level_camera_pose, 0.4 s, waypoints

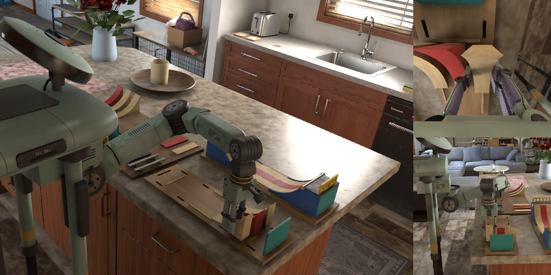R 162 777 984, 0 100 0, -69 0 -72, 36. Base. Camera 837, 5 46 89, 99 -10 0
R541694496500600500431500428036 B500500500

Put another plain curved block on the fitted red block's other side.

R541697496500600500431500428000
